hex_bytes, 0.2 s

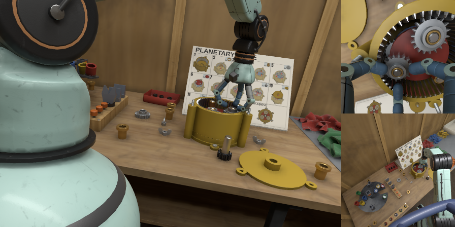R 233 234 737, 0 100 0, -51 0 86, 38, tips 0 -27 131, 24 14 132, -24 14 133. Base. Camera 342, 4 35 94, 99 -12 0

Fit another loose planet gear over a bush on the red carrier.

81081377A800800800B46800800800800800800800800800800800800
